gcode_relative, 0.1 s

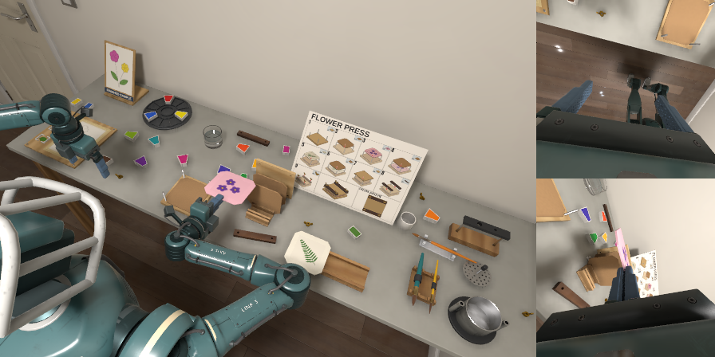R 483 -79 214, 97 0 -25, 25 1 97, 2. L 372 284 289, 0 0 -100, 0 -100 0, 110. Base. Camera 11 -424 1046, 58 23 -78, 43 -90 4

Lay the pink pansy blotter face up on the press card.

T1 G91 G1 X-0.2 Y14.3 Z-6.1 A0.0 B0.0 C0.0 S0.0
